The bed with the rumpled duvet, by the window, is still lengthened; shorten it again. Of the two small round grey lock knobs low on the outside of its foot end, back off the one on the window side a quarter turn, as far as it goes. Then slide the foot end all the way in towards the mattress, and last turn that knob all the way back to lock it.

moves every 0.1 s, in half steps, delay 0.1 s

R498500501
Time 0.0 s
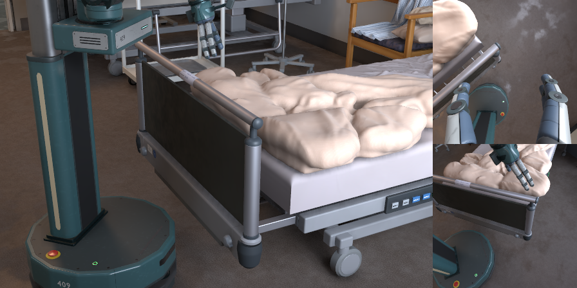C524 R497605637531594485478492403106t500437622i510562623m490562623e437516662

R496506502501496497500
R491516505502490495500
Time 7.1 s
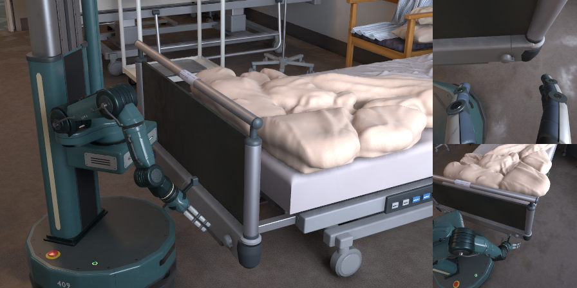C524 R483737642558576528543500410106t500437622i510562623m490562623e429643643

hold
R503516501503500494500t500501500i500499500m500499500
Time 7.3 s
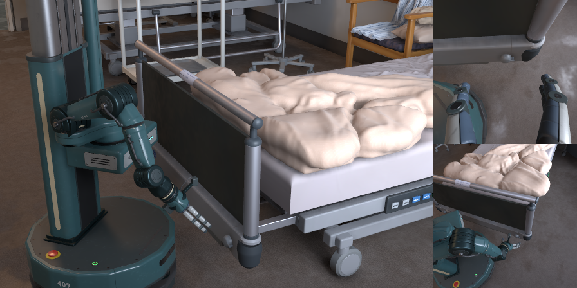C524 R483737642558576528543500410106t500437622i510562623m490562623e429643643

R505532502506500486500t500510500i500490500m500490500
R508546503510500477500t500512500i500488500m500488500
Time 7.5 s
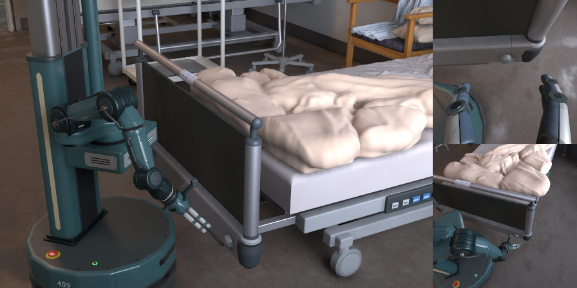C524 R484741642562573530543500410106t500439623i510559624m490559624e429648641

R511552503511498469500t500511499i500489499m500489499e514578461
R512554505512498467500t500508499i500490499m500490499
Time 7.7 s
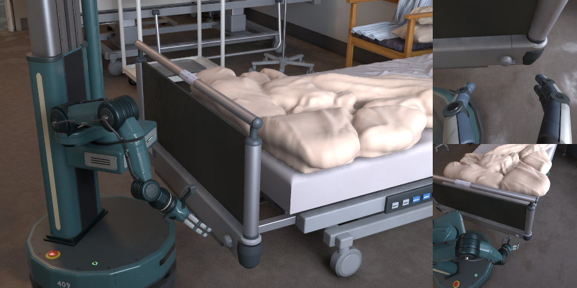C524 R485746643569564533544499410088t500448623i510551623m490551623e430656637

R514552506512500467500t500506500i500491500m500491500
R517548507512500467500t500506500i500495500m500495500
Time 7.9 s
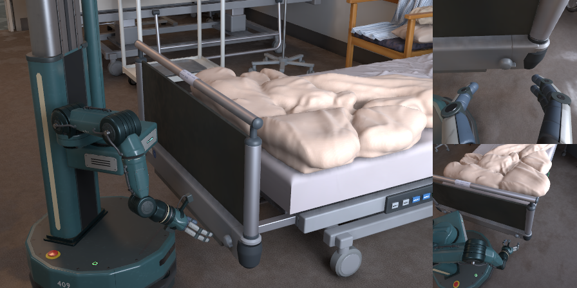C524 R487751643576554536544498410079t500452622i510545623m490545623e431666635

R520546508512498467500i500499500m500499500
R521542510513500468500t500504501i500493500m500493500
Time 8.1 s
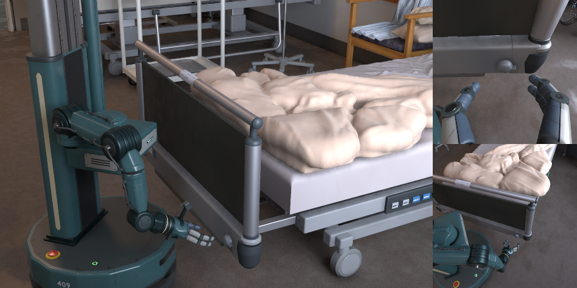C524 R489756644582542539545497411074t500455622i510543623m490543623e431677633

R522540511513500468500t500499500i500498500m500498500e527594482
R524536512512500467500t500501500i500498500m500498500
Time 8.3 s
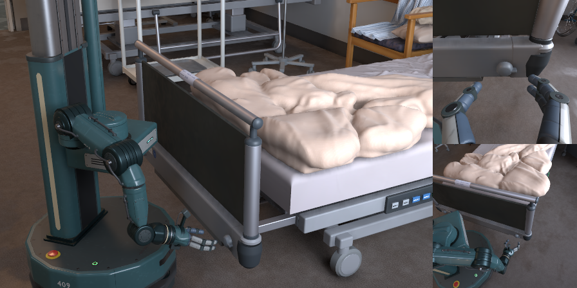C524 R491760645586530541544496410070t500456623i510540623m490540623e433687631

R529534512511500469500t500514499i500490500m500490500
R527528513510500472500t500502500i500501500m500501500
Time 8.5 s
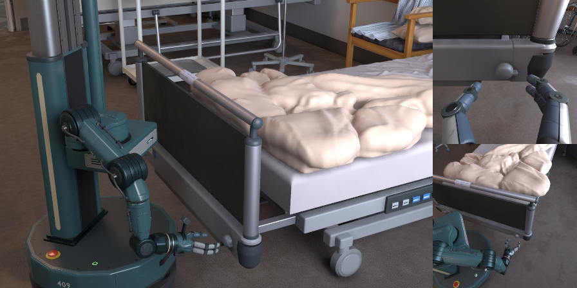C524 R494763647589518542544495410065t500459623i510539623m490539623e435697632

R525522514511500474500
R519516510509500478500
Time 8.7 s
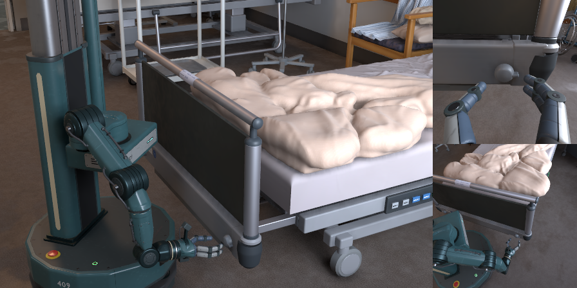C524 R497766648590507543544494410064t500460623i510538623m490538623e435706635

R514510509505500484500
R507504505
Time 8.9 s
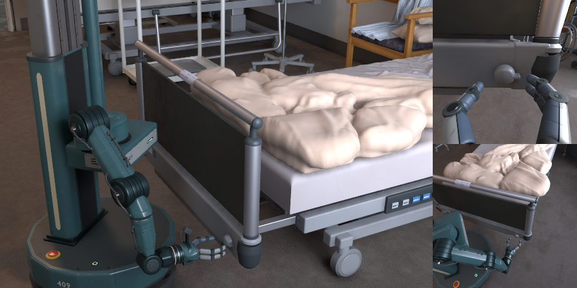C524 R499767649590501544544493410068t500458623i510541623m490541623e434712638

hold
hold
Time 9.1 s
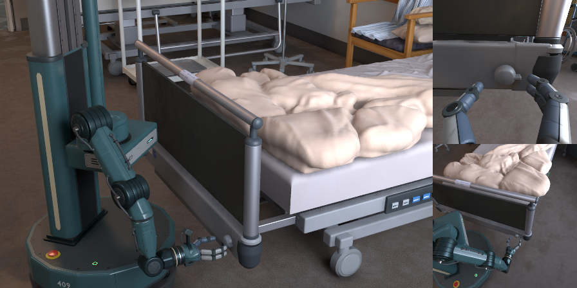C524 R499767649590500543543493410069t500458623i510541623m490541623e434713638

R508500503t500504500i500496500m500496500
R515498508t500511500i500488500m500488500
R519498510i500488500m500488500
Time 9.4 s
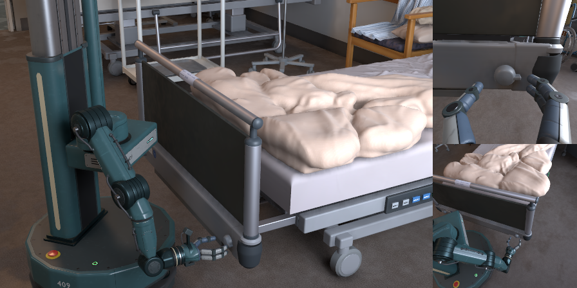C524 R500767650590500543543493410065t500460623i510539623m490539623e436713639

R516498510t500508500i500488500m500488500
R513498507t500507500i500495500m500495500
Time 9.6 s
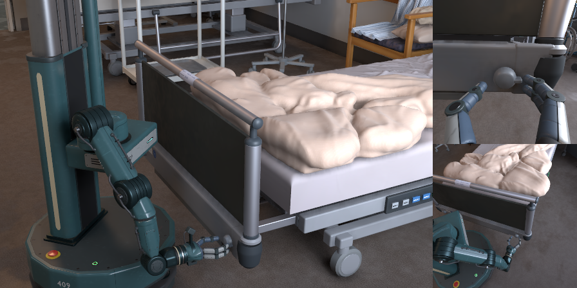C524 R502767651590500544543493410049t500467623i510531623m490531623e437712639

R513498507i500495500m500495500
R511498508t500505500m500496500
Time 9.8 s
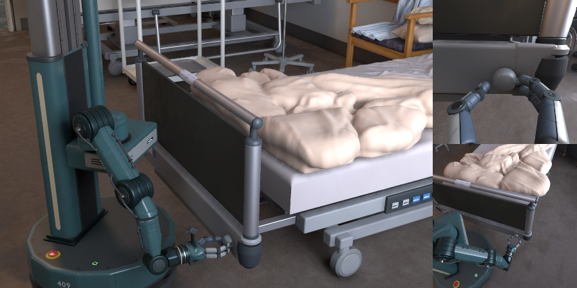C524 R503767651590500543543493410043t500471623i510527623m490528623e438712640

R507498505t500505499i500496500
R506498503t500513496i500489498m500490498
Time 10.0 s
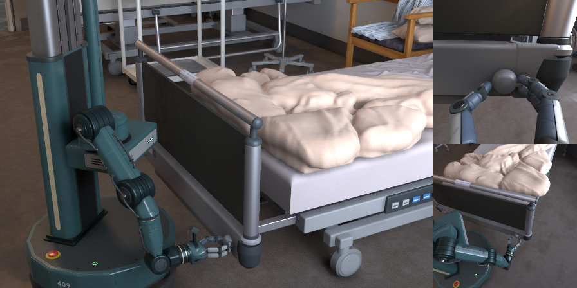C524 R504767652590500543543493410039t500473623i510526623m490527623e438712640

Rt500514495i500488497m500488497
R504498503t500507498i500493498m500494499
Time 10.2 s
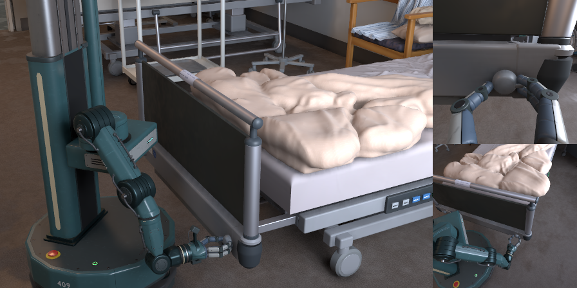C524 R505767652590500543543494410034t500476622i510524623m490524623e439713640

R505498502t500504499i500496499m500498500
hold
R504498503
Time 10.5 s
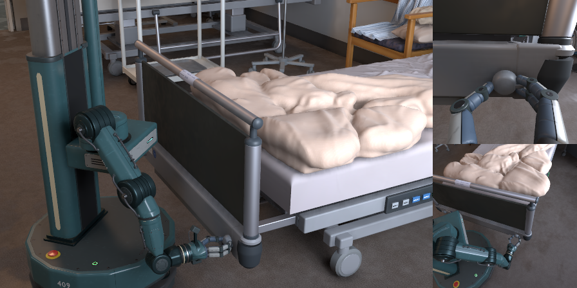C524 R505767652590500543543494410034t500475621i510524623m490523623e439713640

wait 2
R504500503514498506500
R504502503532498515500
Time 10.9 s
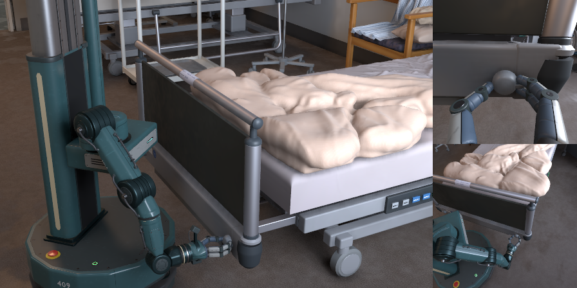C524 R505767652590500543543495410034t500475621i510524623m490523623e439713640

R505504504558500529500
R503504505579500540500e514496497
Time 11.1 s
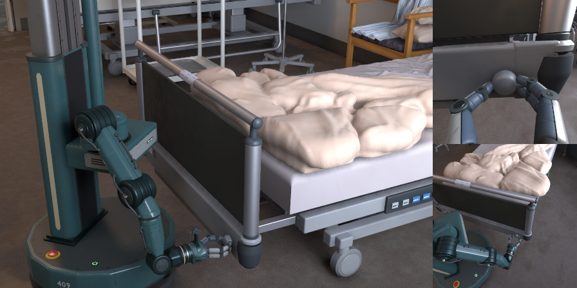C524 R505767652590499544544511411034t500475621i510523623m490523623e440713639

R503502505594500546500
R503502505600498549500
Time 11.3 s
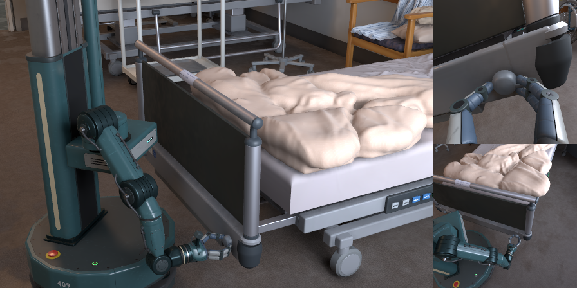C524 R505767652590499543539544419034t500475621i510523622m490523623e441712639

R501500506600498549500
R501500506600500549500
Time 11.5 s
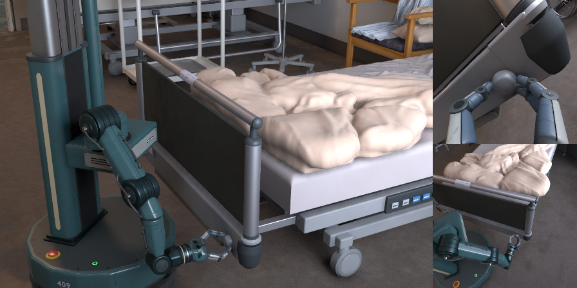C524 R505767652590499544529576441034t500475621i510523622m490523623e443711637

R503500505597500549500
R503498505591498545500
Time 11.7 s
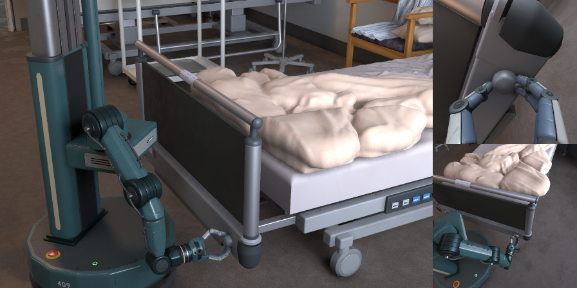C524 R505767652590500543514595472034t500475621i510523623m490523623e445711636

R501498506569498534500
R502500508546500523500
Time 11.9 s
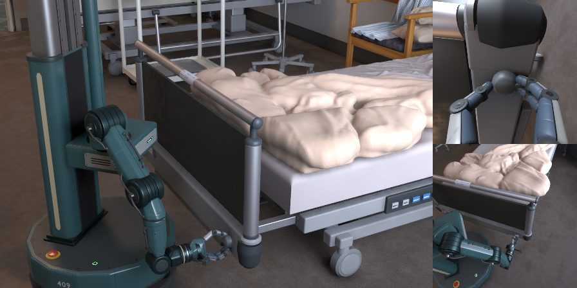C524 R505766652590500543499600502034t500475621i510523623m490523623e446710636

R500500509524498512500
R499500512512498505500
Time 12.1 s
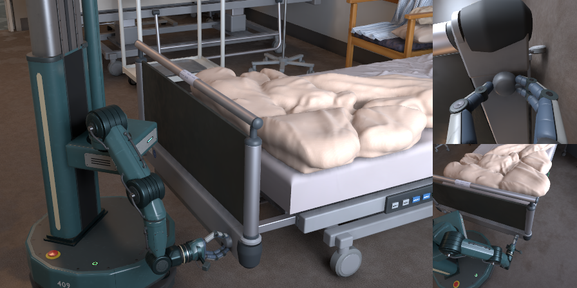C524 R505767651591500542493599514033t500475621i510522622m490525623e446710635

Ri500498500m500496499
hold
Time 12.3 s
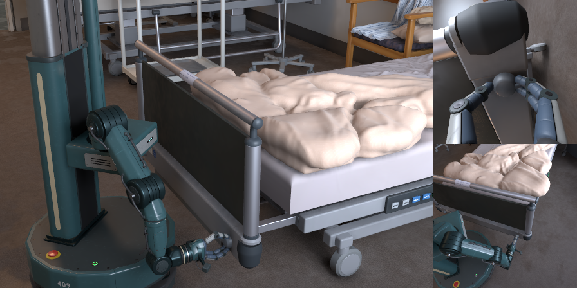C524 R505767651590500543493598516033t500475621i510522622m490525623e446710635

R500498513i500499500
R509498518501498502500
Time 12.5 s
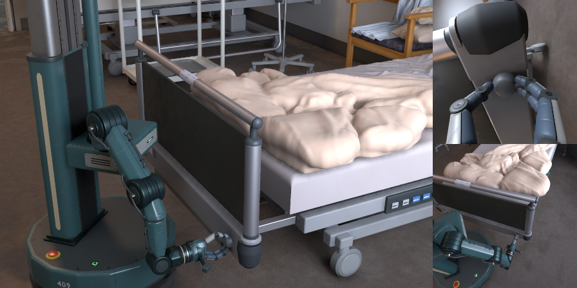C524 R505766651591500543493599516033t500476621i510522622m490525623e446710635

R524500524500498500500
R538500530497496499500i500497500
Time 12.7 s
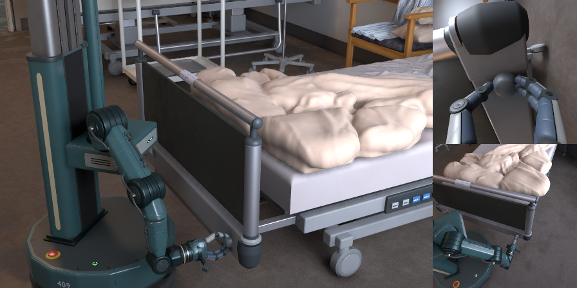C524 R506766652591500542493599514034t500475621i510523622m490525622e447710636

R554500535495496498500e535506533
R564500541496498497500t500507499i500496500m500494500
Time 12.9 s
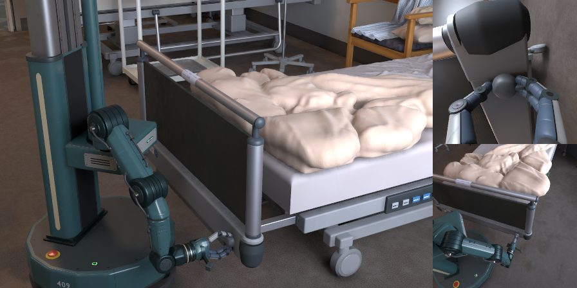C524 R510767654590501543494599512035t500474621i510522622m490525622e449710638

R487500496503500501500t500508499i500495500
Rt500509499i500494500m500493500
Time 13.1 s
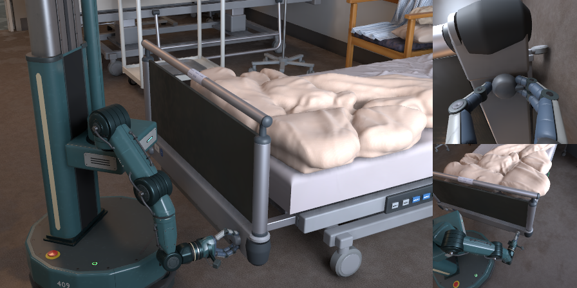C524 R511767655590500543494599512031t500477621i510521622m490523622e450710639

Rt500508499i500495499m500494499
R499498503t500506499i500497499m500495499
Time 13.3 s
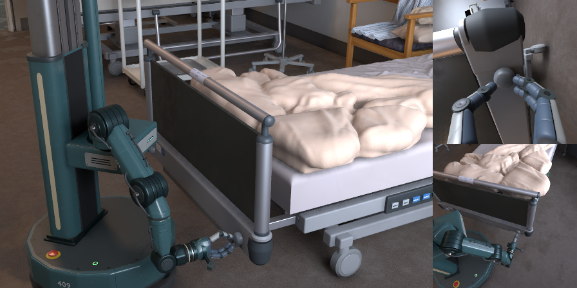C524 R509767654590500543493599513022t500482620i510518622m490519622e448710638

R498498496i500497499m500496499
Rt500491502i500507501m500506501
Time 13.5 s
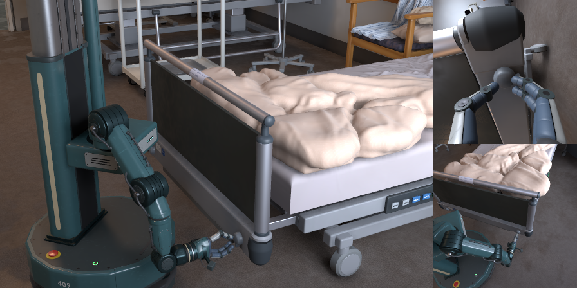C524 R508767653590500543493599513017t500485620i510516621m490516621e448710638

Ri500508502
Rm500507502
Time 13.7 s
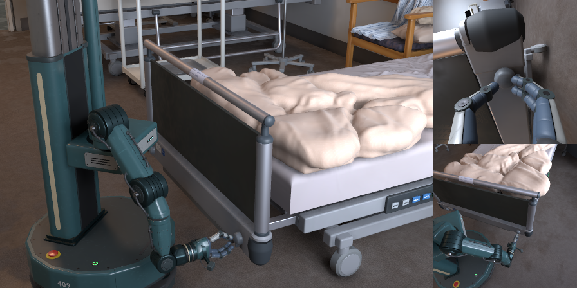C524 R508767653590500543493599513027t500479621i510521622m490520622e448710637

hold
R502500504497500499500t500493500i500507500m500507500
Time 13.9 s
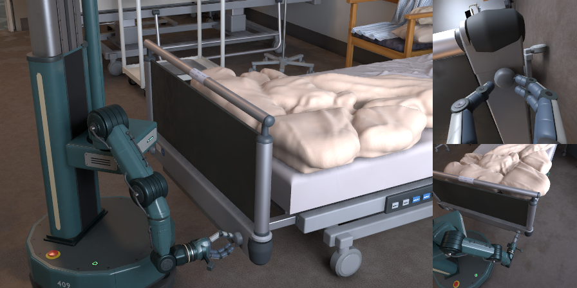C524 R508767653590500543493599513033t500476622i510524623m490523623e448710637

R503500505494498497500t500493500m500507500
R505498504491498496500
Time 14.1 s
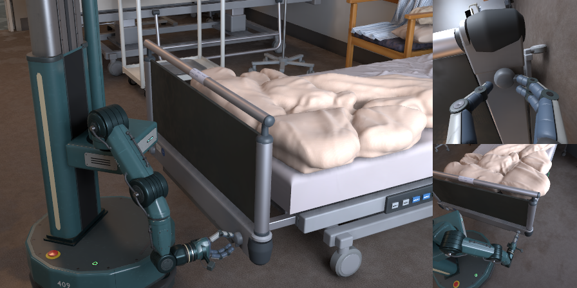C524 R509767653590500543494599511042t500471622i510528623m490527623e448710638

R506498503488500495500
R507498505487500493500
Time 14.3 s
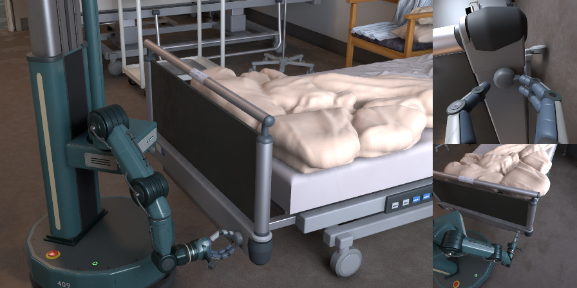C524 R509767653590501543496600507046t500469622i510529623m490530623e449710638

R508500507490500494500
R507500505493500495500
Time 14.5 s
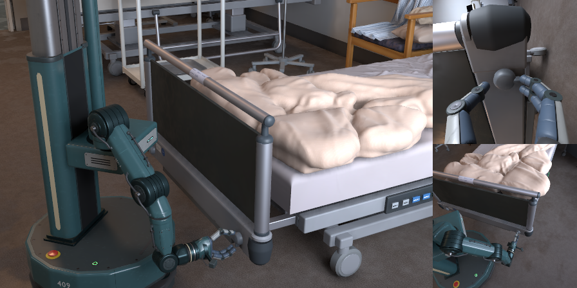C524 R510767654590500544498600503046t500469622i510530623m490530623e449711639

R504498503
hold
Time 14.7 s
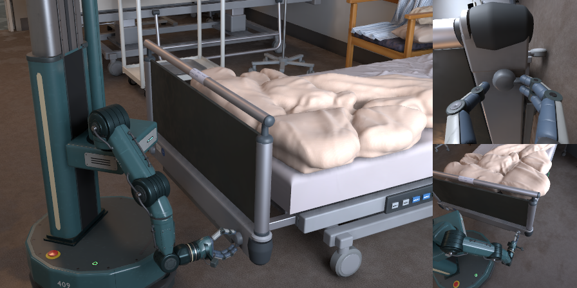C524 R511767654590500544500600502047t500469622i510530623m490530623e449711639

hold
hold
R505500504t500505500i500495500m500495500
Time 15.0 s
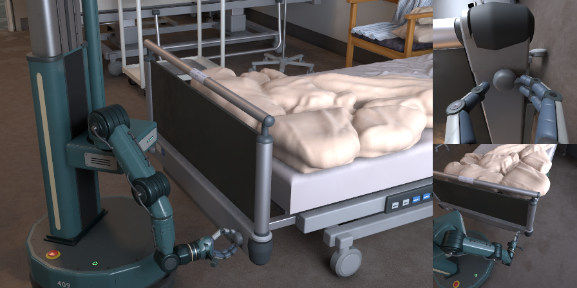C524 R511767654590500543500600502047t500469622i510530623m490530623e449711639

R510500506
R510498506t500505500i500495500m500495500
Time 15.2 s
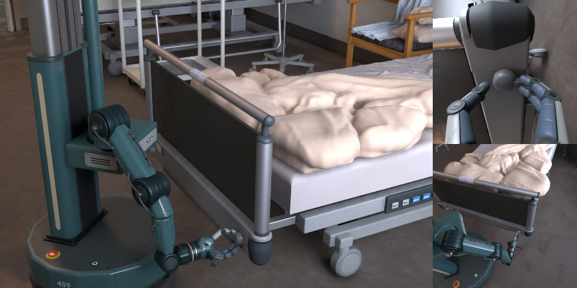C524 R512767655590500543499600502041t500472622i510527623m490527623e450711640

R509498504t500503500
R509498504t500512497i500490498m500490498
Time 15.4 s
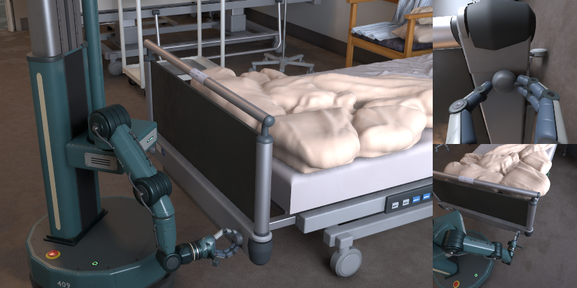C524 R513767656590500544499600502037t500474622i510525623m490526623e451711640

R506498503t500515496i500489497m500488497
R506498503t500509498i500494499m500493499
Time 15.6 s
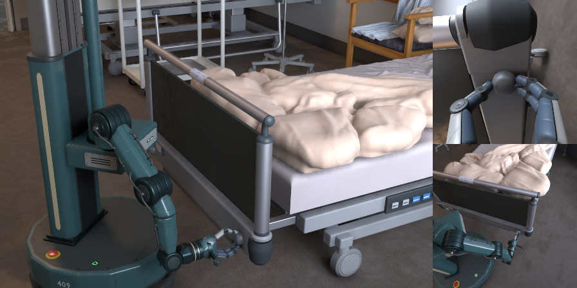C524 R513767656590500543500600502032t500476621i510522622m490523623e451711640

R509500504501500502500t500503500i500498500m500498500
R513500507
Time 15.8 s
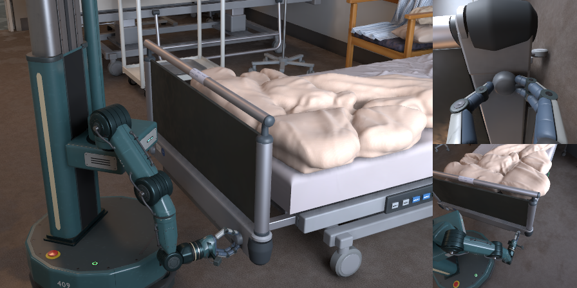C524 R513767656590500543499600502033t500476621i510522623m490523623e451711640

R518500509501500502500
R522500511i500499500
